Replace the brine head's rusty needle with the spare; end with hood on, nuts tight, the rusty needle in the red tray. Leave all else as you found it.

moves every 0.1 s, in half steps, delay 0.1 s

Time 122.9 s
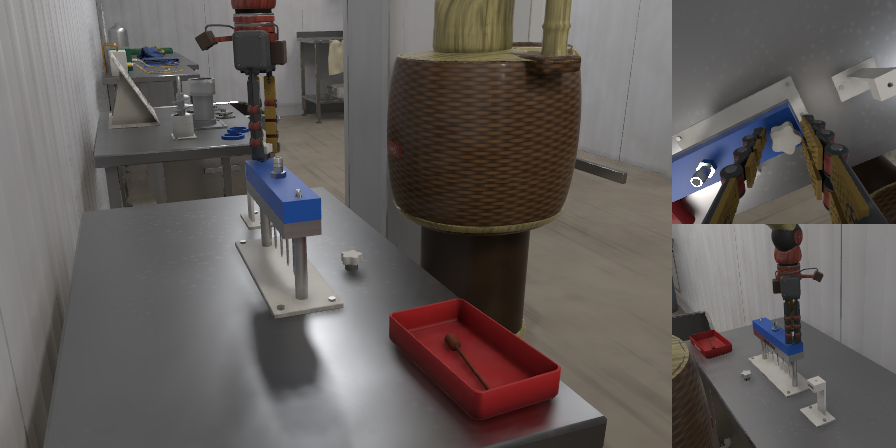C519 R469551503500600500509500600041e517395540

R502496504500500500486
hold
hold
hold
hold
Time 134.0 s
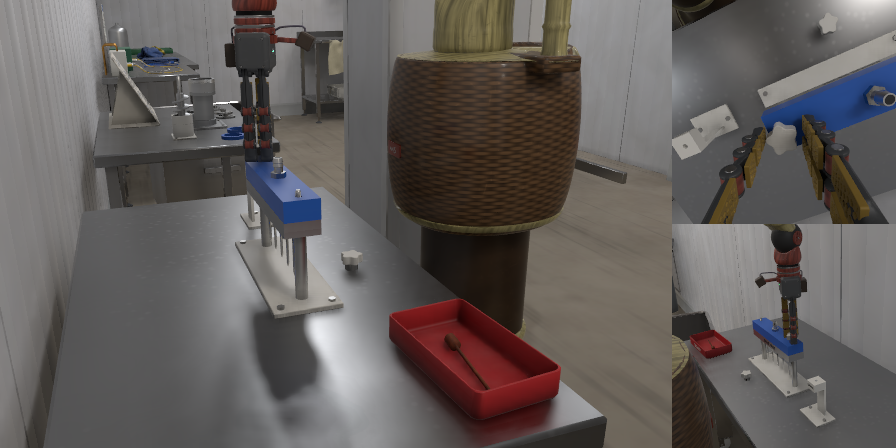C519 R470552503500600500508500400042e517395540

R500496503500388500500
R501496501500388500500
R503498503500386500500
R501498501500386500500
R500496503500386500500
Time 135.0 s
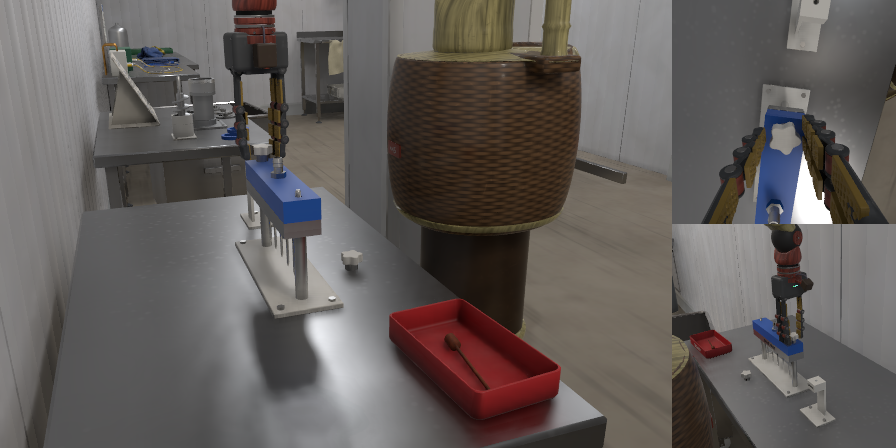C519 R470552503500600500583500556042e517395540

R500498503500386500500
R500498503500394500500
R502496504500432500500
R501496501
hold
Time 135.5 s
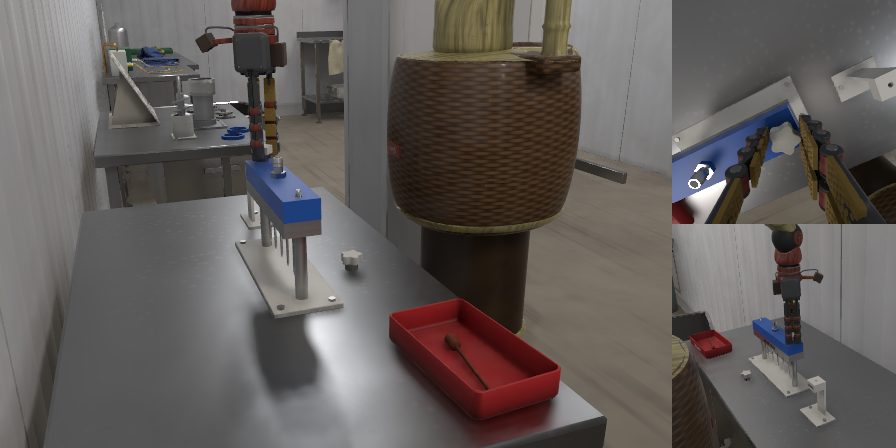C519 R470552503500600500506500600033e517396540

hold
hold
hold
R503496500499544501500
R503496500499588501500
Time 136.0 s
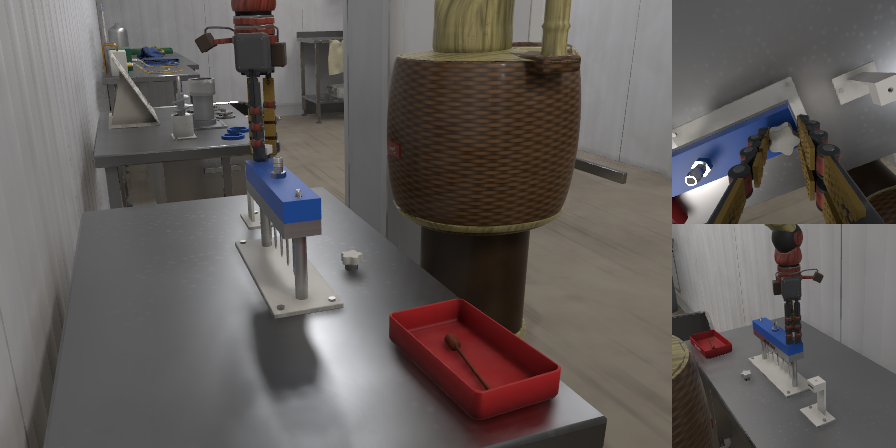C519 R469552503500600500504500600031e517396540

R501496499499606501500
R501496499499608501500
R501496499499610501500
R501496499499610501500
R500496500499610501500
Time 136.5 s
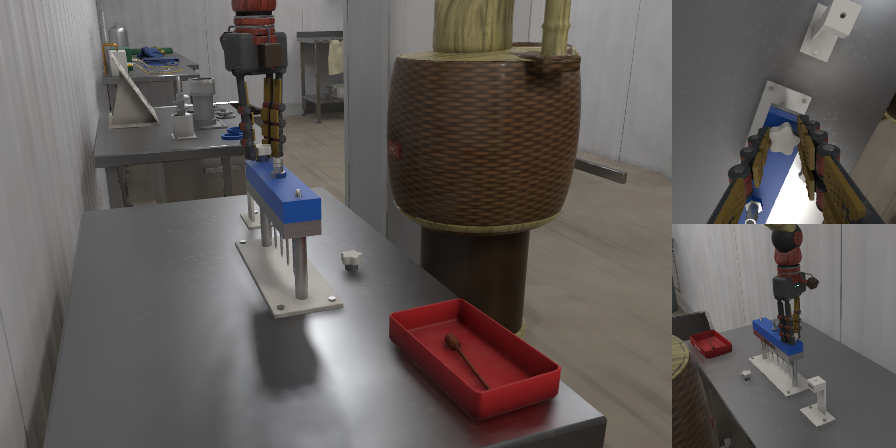C519 R470552503500600500580499560031e517396540

R500496500499610501500
R500496500499610501500
R500496500499608501500
R500496500499608501500
R500496500499610501500
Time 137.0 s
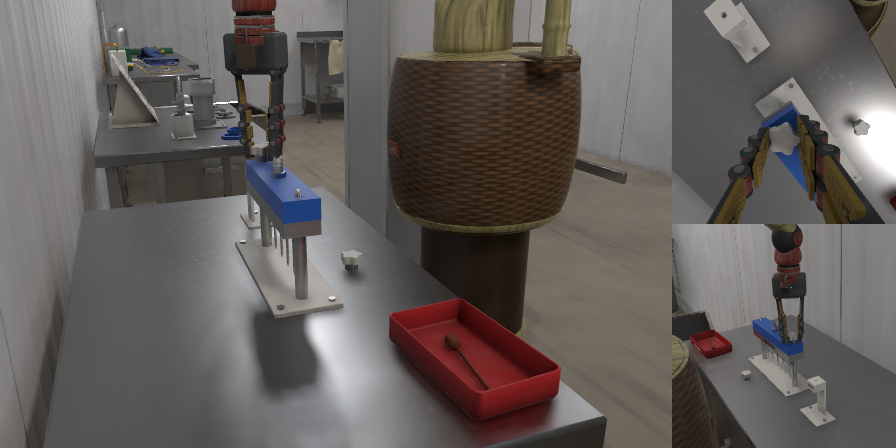C519 R470552503501600500597499475031e517396540

R500496500500610503500
R500496500501610501500
R500496500500608500500
R500496500501608501500
R500496500501610501500
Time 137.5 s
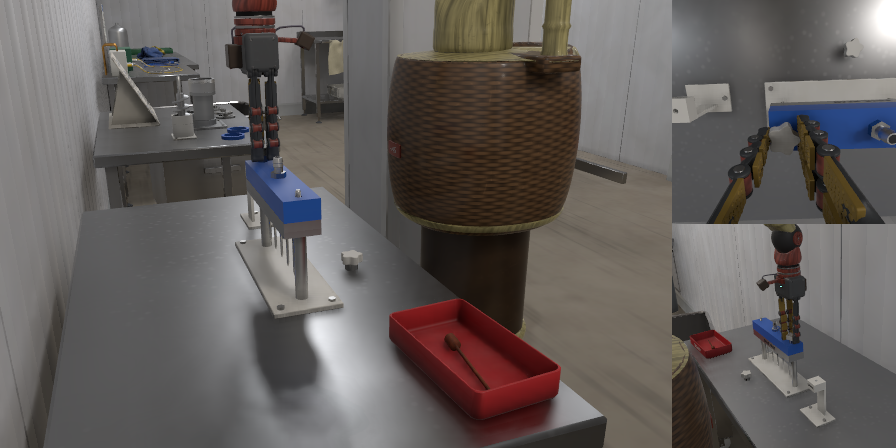C519 R470552503500600500533500406031e517396540

R500496500500610500500
R500496500500608500500
R499496501500608500500
R501496501500610500500
R501496501500608500500
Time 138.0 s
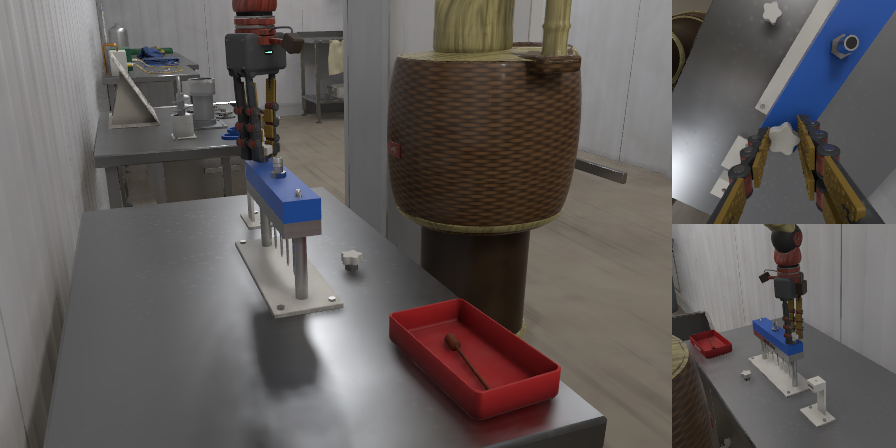C519 R470552503500600500433500426031e517396540

R501496501500596500500
R501496501500580500500
R501496501500566500500
R501496501500554500500
R501496501500542500500
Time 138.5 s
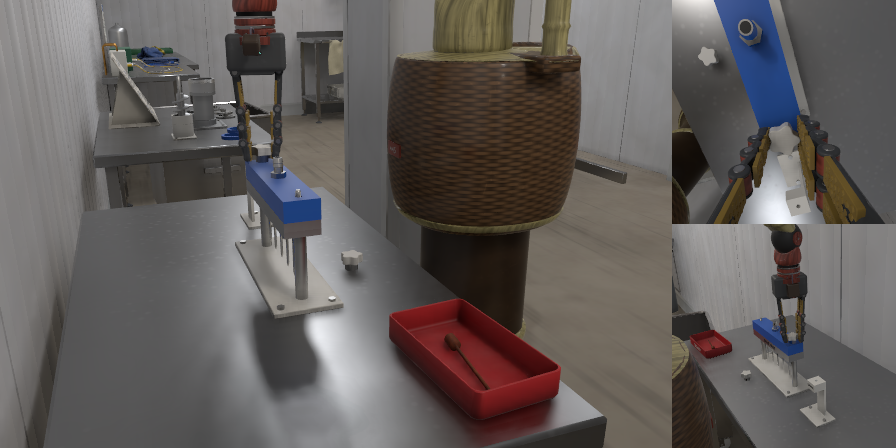C519 R470552503500600500400500492031e517396540

R501496501500532500500
R501496501500520500500
R501496501500512500500
hold
hold
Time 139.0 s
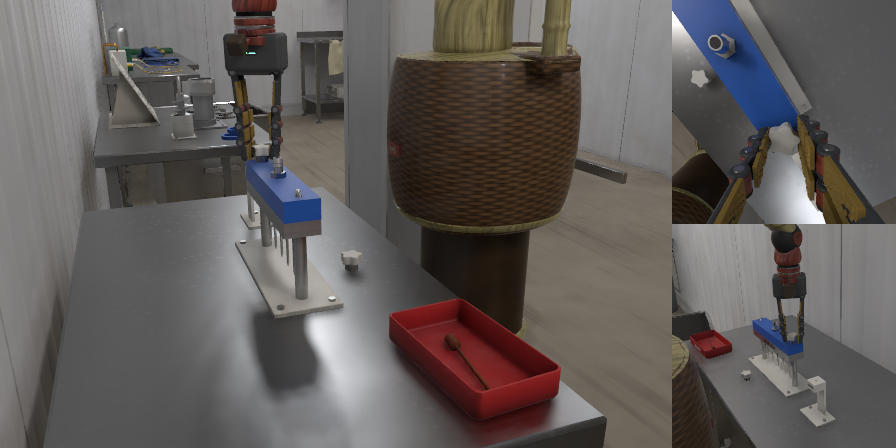C519 R469552503500600500402500518031e517396540

R501496501500504500517
hold
hold
hold
hold
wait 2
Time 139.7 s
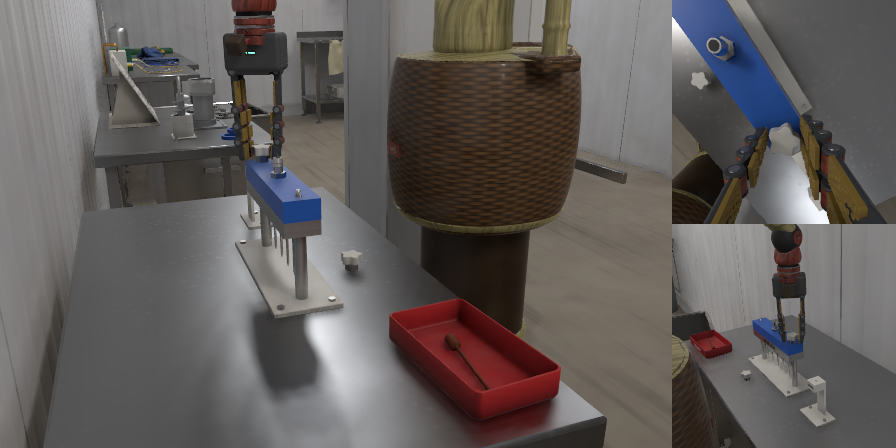C519 R469552503500600500402500520037e517396540

hold
R502492504
R502472504500498500500
R506450500500492500500
R523436489500464500500
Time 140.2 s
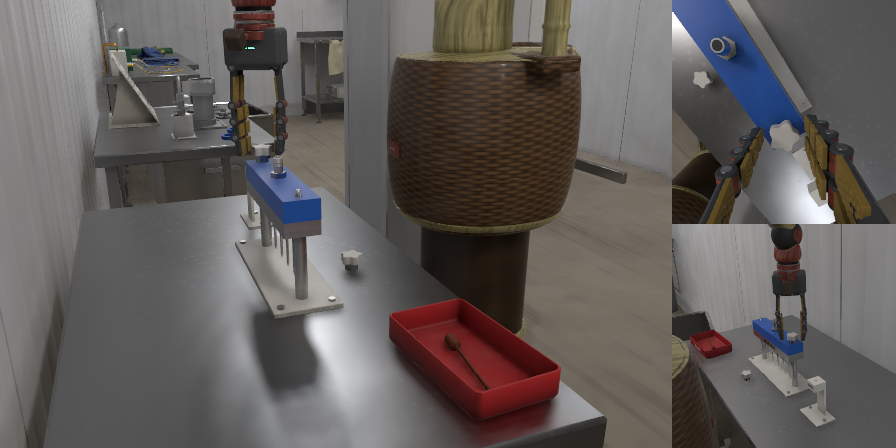C519 R469549503500600500402500519048e518395541

R548440476500434500500
R569462459500416500500
R582490450501410499500
R584520449501410499500
R580540453500410497500
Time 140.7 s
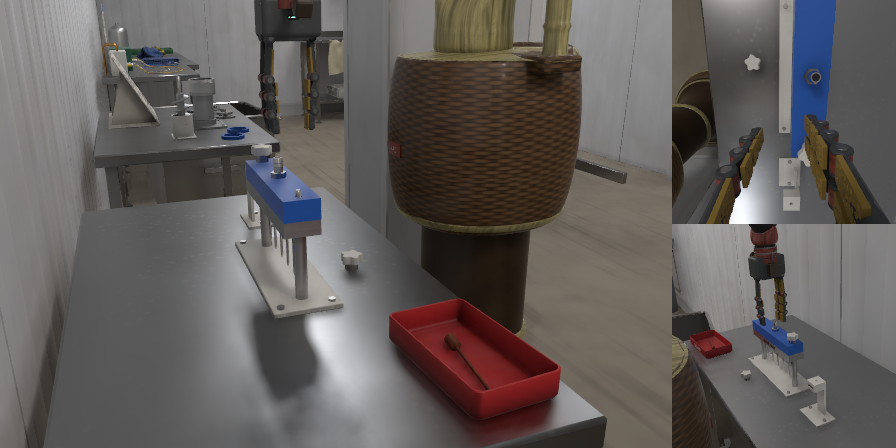C519 R485540493499600501411500455048e530387541

R573558461500410497500
R563568465499410499500
R554582470499410499500e489552434
R543590476499410499500e483560432
R532594483499412499500e478568435
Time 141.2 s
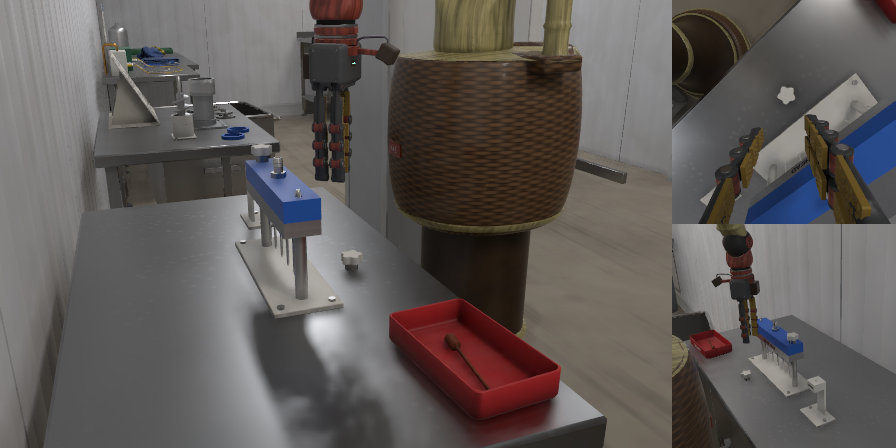C519 R502558483499600501474501404048e532395527

R522592490499416499500
R514574496499432499500
R506554500497452500500
R503534503497468500500
R502522504499478499500
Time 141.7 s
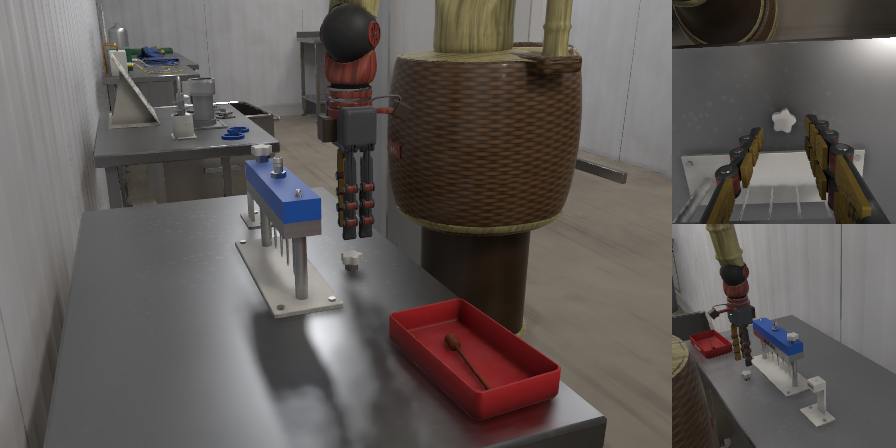C519 R506578480500600501535501406048e528410515

R501510501
R501502501500496500500
hold
hold
R502520504
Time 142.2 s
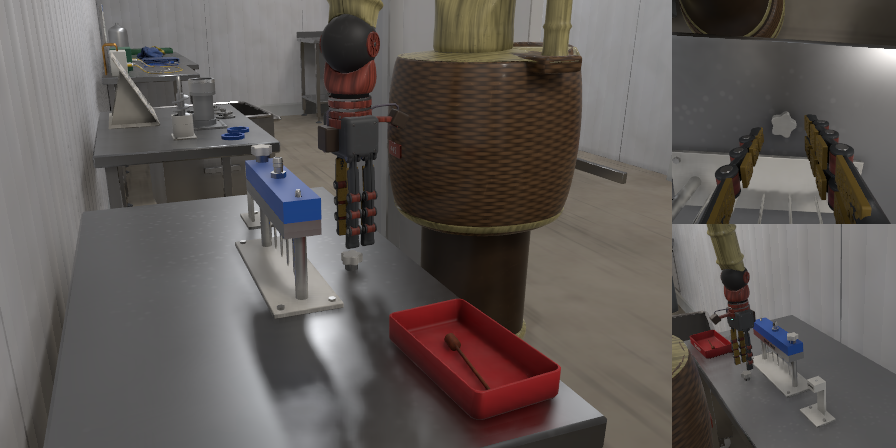C519 R506580480500600501542501409048e527413513

R502542504499500501474
R500552503
R499542501
R502524504
hold
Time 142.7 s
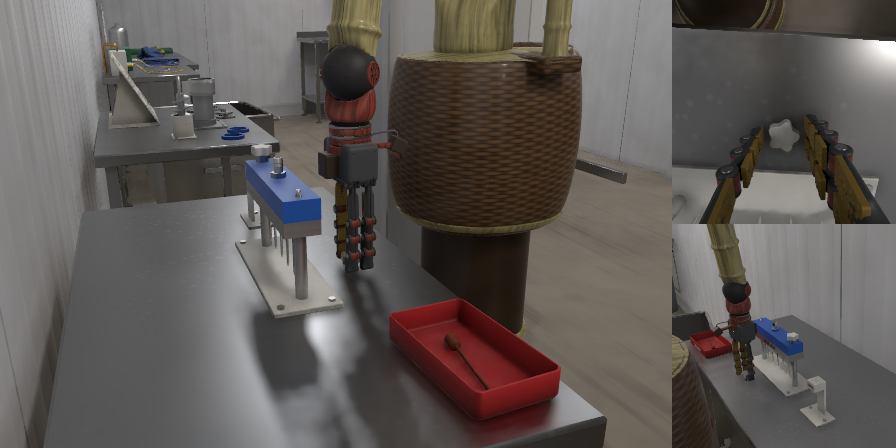C519 R506591480500600501542501409045e524421509

hold
hold
hold
R500498500
hold
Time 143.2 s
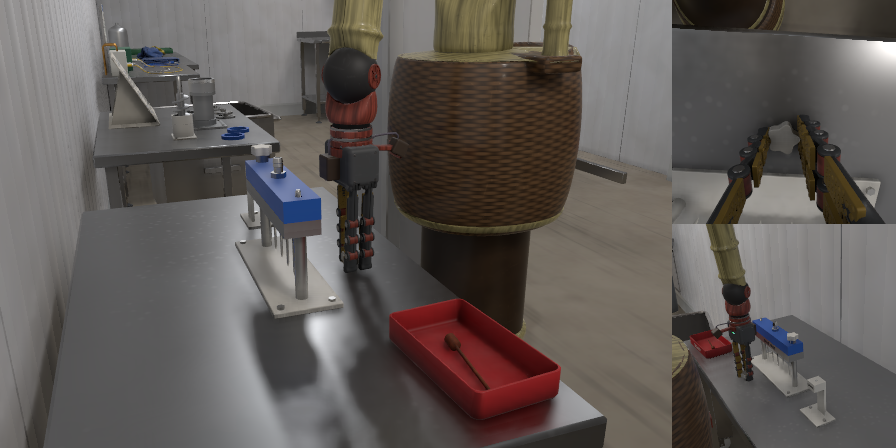C519 R506591481500600500542500409031e524422509

hold
R502472504500480500500
R502448504500456500500
R500430500500430500500
R500426500500408500500
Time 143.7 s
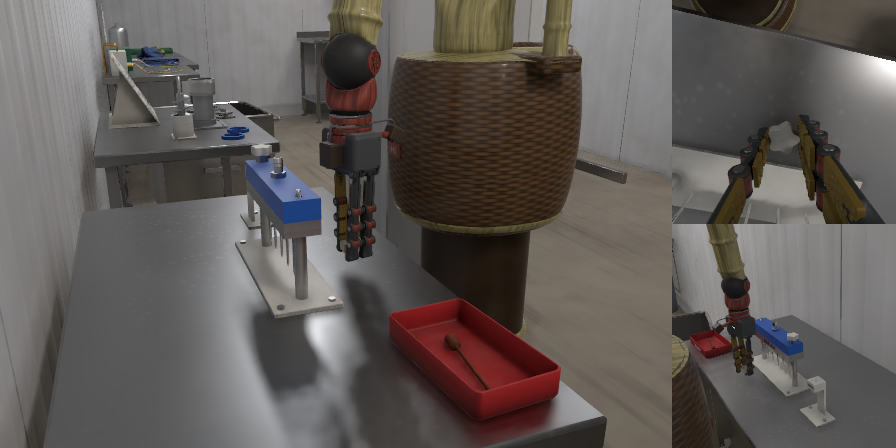C519 R506585481499600500560500420031e525418511

R497422495500398500500
R495422493501396499500
R494424492501394499500
R492426488500394500500
R491428484500396500500
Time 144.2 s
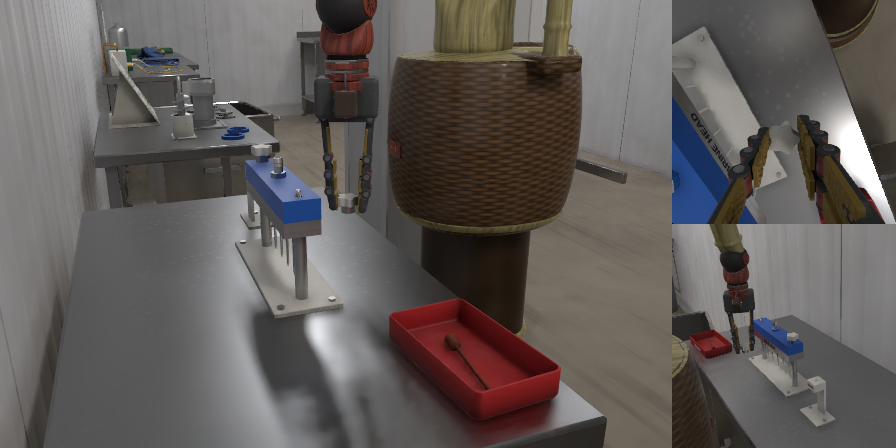C519 R505565479500600500600500502031e530403519

R487428478501396501500
R481432473501394501500
R478438467500394500500
R475446459500396500500
R470456452500396500500
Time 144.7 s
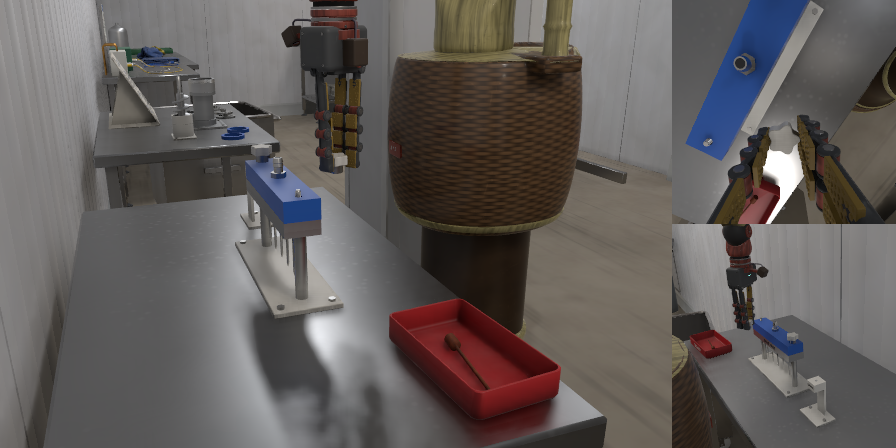C519 R501550472500600500562500578031e534394524

R466470445500394500500
R464482441500396500500
R466498442499398501500
R469510448497402500500
R477520463497422500500
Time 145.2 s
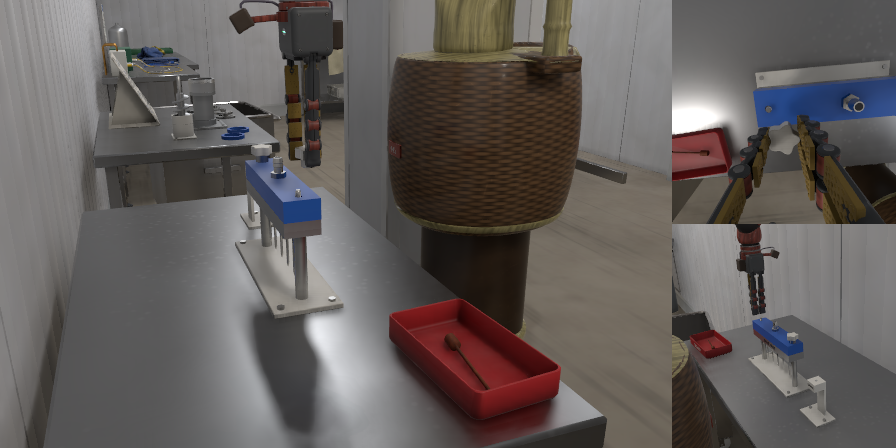C519 R491544455500600501463499593031e530398519

R486520480499448501500
R495514493499472501500
hold
hold
hold
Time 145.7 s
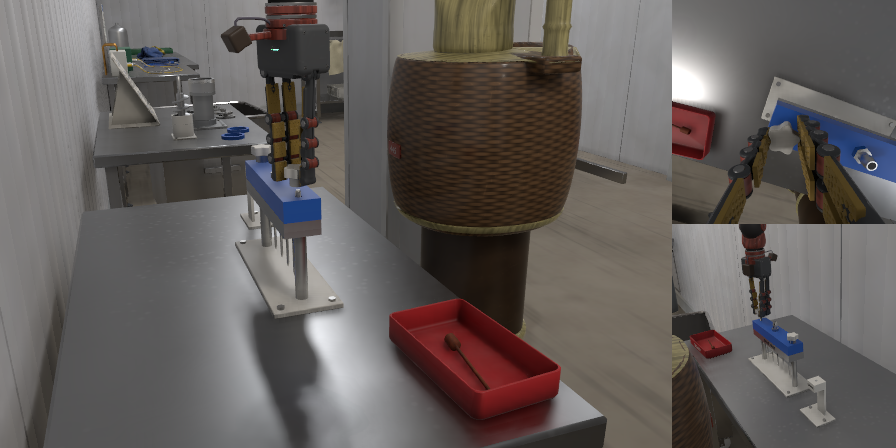C519 R488549450500600500434500575031e527404514

R502500504
R502504504
R500506503
R501506501
R503506503
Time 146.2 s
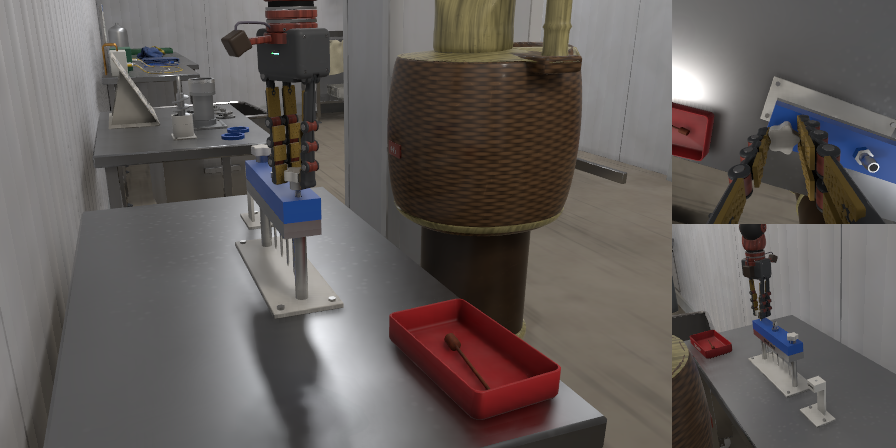C519 R488550451500600500435500576031e527404514

R503504503
hold
hold
R502498504500546500500
R502498504500594500500
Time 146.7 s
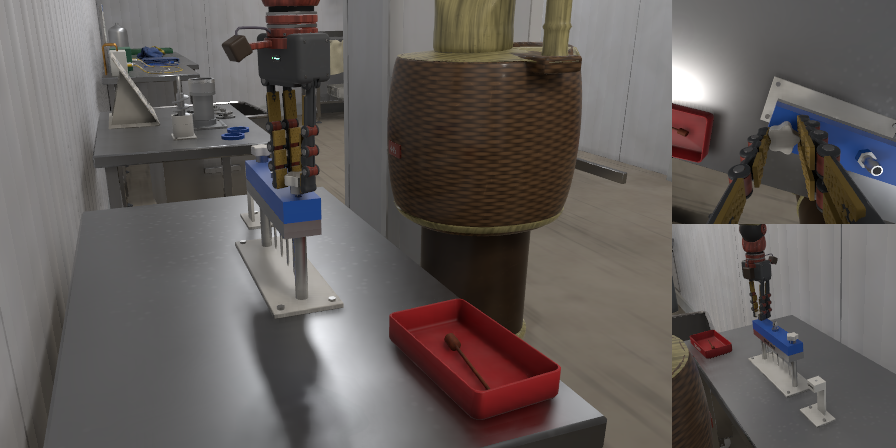C519 R488551451500600500437500578031e527405513

R500498503500612500500
R500498503500612500500
R500498503500614500500
R500500503500614500500
R500500503500614500500
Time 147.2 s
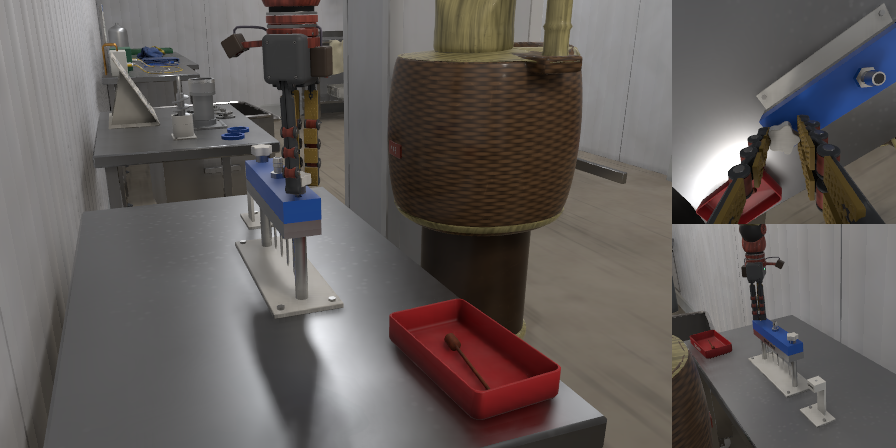C519 R488551451500600500534500594031e527405513

R500500506500614500500
R500500506500614500500
R500500506500614500500
R500500506500614500500
R500500506500614500500
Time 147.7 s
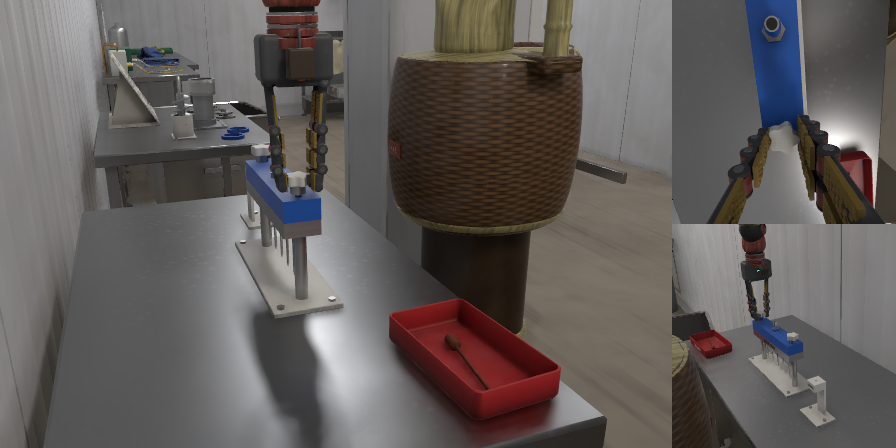C519 R488551450500600500598500517031e527405513

R500500506500614500500
R500500506500614500500
R502500507500614500500
R502500507500614500500
R502500507500614500500
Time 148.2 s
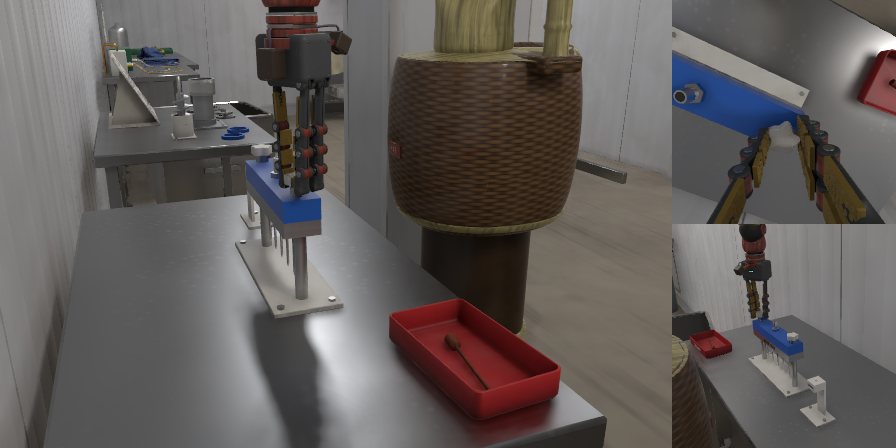C519 R488551450500600500564500423031e527405513

R502500507500614500500
R502500507500612500500
R503500505500612500500
R503500505500614500500
R503500505500614500500
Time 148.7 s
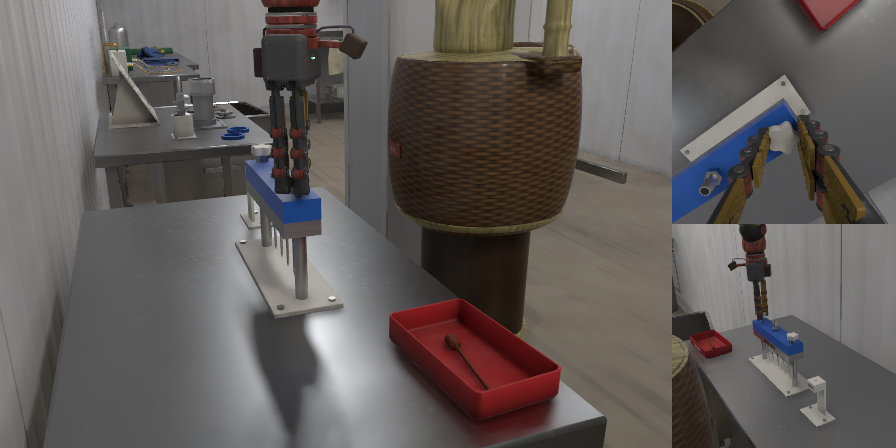C519 R488551450500600500466500406031e527405513

R503500505500614500500
R503500505500614500500
R503500505500614500500
R503500505500606500511
R502500504500568500500
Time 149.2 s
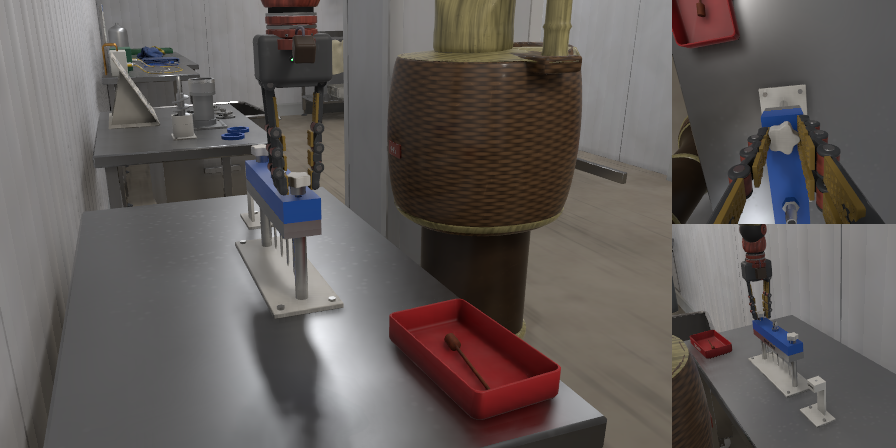C519 R488552451500600500402500482031e527405513

hold
R502500504500504500500
hold
hold
hold
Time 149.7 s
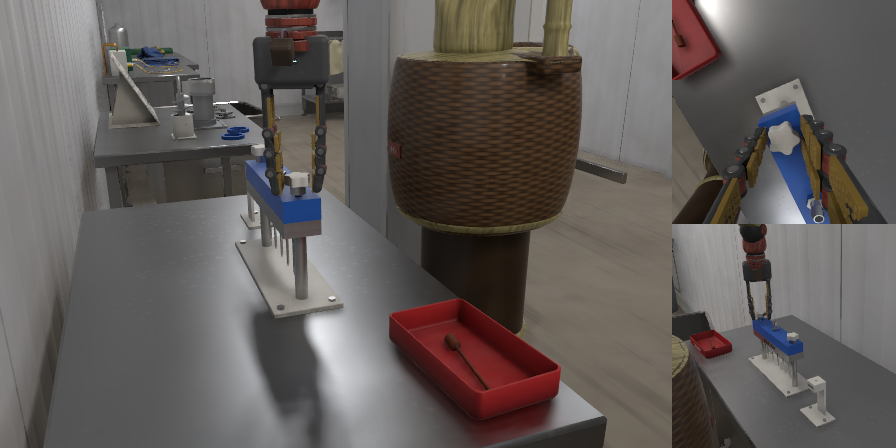C519 R488552451500600500400500502042e527406513

R503494503
R503494503500492500500
R503496503500454500500
R501496501500412500500
R500496503500390500500
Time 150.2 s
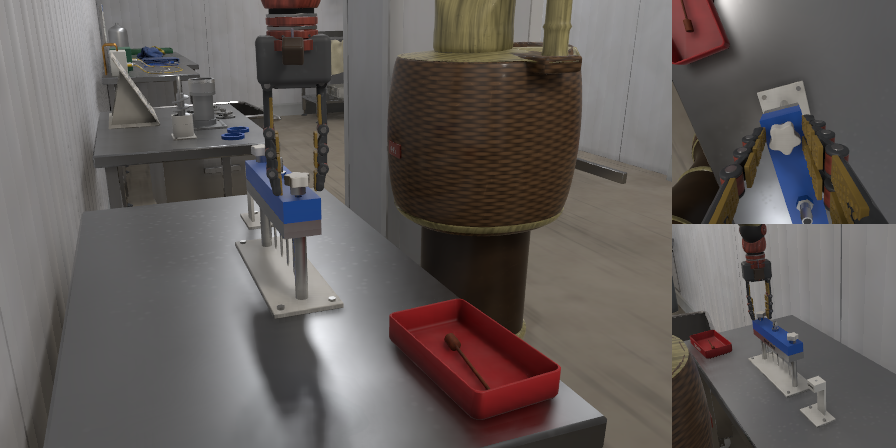C519 R488552451500600500402500480042e527406513

R500496503500386500500
R502496504500386500500
R503496503500386500500
R501496501500386500500
R500496503500386500500
